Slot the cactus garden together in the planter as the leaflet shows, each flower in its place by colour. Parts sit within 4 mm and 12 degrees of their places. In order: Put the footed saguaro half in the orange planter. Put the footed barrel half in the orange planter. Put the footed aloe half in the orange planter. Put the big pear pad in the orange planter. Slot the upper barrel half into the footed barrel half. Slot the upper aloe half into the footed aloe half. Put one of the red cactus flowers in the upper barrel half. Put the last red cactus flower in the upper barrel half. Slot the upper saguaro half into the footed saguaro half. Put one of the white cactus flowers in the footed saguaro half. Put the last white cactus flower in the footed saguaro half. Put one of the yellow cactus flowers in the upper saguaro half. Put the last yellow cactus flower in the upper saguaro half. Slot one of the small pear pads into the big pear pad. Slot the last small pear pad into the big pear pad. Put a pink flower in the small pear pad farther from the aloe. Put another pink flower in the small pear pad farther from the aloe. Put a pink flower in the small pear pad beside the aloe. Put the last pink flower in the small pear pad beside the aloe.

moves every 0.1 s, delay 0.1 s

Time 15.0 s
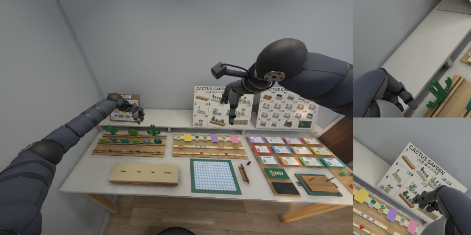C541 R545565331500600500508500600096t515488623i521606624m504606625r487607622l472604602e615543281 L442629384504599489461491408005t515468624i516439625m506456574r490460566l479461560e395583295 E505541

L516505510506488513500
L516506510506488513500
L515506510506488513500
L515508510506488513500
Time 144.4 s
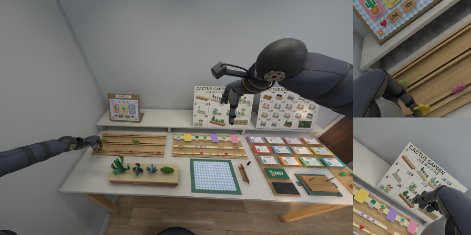C541 R545565331500600500508500600096t515488623i521606624m504606625r487607622l472604602e615543281 L379658353503600501502501400000t515459624i516445625m507456567r491460559l479460554e367568264 E505541

L531473469
L531473469501500500500m500499499r499499499l500499499
L532475469501500500500
L532477468501499500500
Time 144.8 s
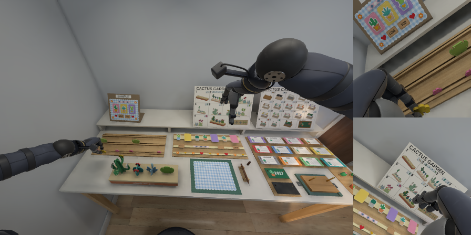C541 R545565331500600500508500600096t515488623i521606624m504606625r487607622l472604602e615543281 L392646339502600504503504400000t515459624i516445625m507456564r490459558l479459552e362561251 E505541

L533478467501499500500
L533480467
L534482466501500501500
L533485466
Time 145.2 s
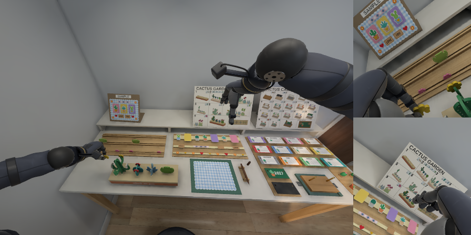C541 R545565331500600500508500600096t515488623i521606624m504606625r487607622l472604602e615543281 L407637325502600506504506400000t515459624i516445625m507455564r490459557l478459552e361556242 E505541

L530492470500500500500
L525501475
L516509485500500500500
L506512495
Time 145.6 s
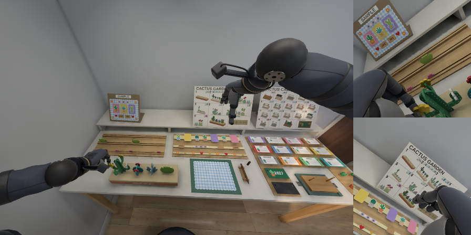C541 R545565331500600500508500600096t515488623i521606624m504606625r487607622l472604602e615543281 L418635313501600507504507400000t515459624i516445625m507455564r490459557l478459552e360554240 E505541

L501510499
hold
hold
hold
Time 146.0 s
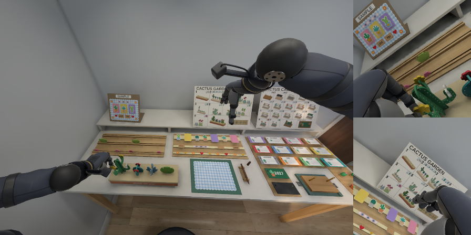C541 R545565331500600500508500600096t515488623i521606624m504606625r487607622l472604602e616543280 L419638312501600507504507400000t515459624i516445625m507455564r490459557l478459552e361556241 E505541

L499503499502501498500
L499506498504502497500
L499507498
L500505499
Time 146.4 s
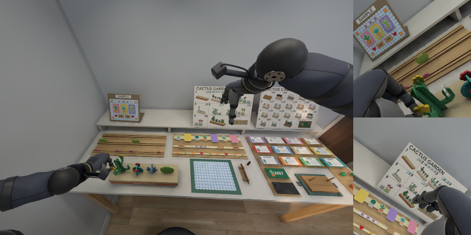C541 R545565331500600500508500600096t515488623i521606624m504606625r487607622l472604602e615543281 L419639312503599510503510401000t515459624i516445625m507455564r490459557l478459552e360555240 E505541

L500505500
L500506500
L501504499
hold
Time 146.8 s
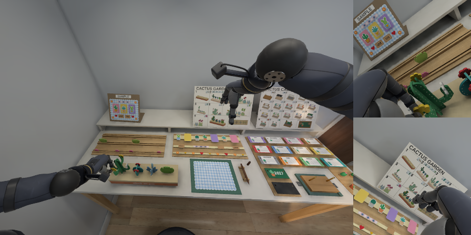C541 R545565331500600500508500600096t515488623i521606624m504606625r487607622l472604602e615543281 L419642312504599510503510401000t515459624i516445625m507455564r490459557l478459552e361556241 E505541

hold
L500500500
hold
L500502501
L499504501
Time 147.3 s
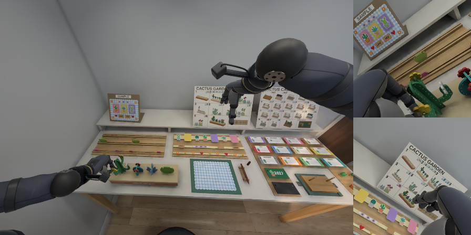C541 R545565331500600500508500600096t515488623i521606624m504606625r487607622l472604602e615543281 L419642312504599510503510401000t515459624i516445625m507455564r490459557l478459552e361556242 E505541

L499506500
L500506500
L500505500
L500504500
